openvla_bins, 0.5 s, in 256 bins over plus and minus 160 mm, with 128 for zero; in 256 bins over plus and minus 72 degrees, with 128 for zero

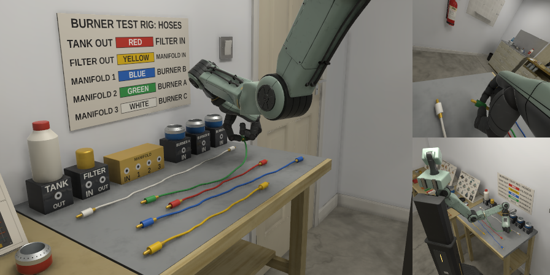R 120 15 1225, 3 92 40, 100 -3 0, 0, tips 20 42 127, 25 67 130, 8 53 79, -13 50 71. Base. Camera 383, -2 -97 -25

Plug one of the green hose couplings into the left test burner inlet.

88 140 88 127 80 116 1 128 128 128 128 128 128 128 129 126 128 129 126 128 128 128
